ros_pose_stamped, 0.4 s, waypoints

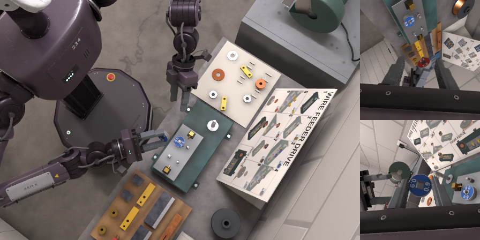R 456 -25 211, 63 77 -9, 37 -40 -84, 39. L 442 94 252, 30 -63 -72, 79 -27 55, 52. Base. Camera 633 -167 1401, -13 18 -97, 82 57 0
right_pose: {position: {x: 0.4557, y: -0.0245, z: 0.2108}, orientation: {x: -0.736, y: 0.042, z: -0.399, w: 0.545}}
right_gripper: {position: 0.0388}
left_pose: {position: {x: 0.4419, y: 0.0942, z: 0.2519}, orientation: {x: 0.795, y: 0.479, z: -0.037, w: 0.371}}
left_gripper: {position: 0.0518}
base: {forward: 0.0000, left: 0.0000, turn_left: 0.000}

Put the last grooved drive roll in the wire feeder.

right_pose: {position: {x: 0.4693, y: -0.0300, z: 0.1727}, orientation: {x: -0.835, y: -0.038, z: -0.401, w: 0.375}}
right_gripper: {position: 0.0273}
left_pose: {position: {x: 0.4409, y: 0.1548, z: 0.2550}, orientation: {x: 0.886, y: 0.332, z: 0.085, w: 0.313}}
base: {forward: 0.0000, left: 0.0001, turn_left: 0.000}
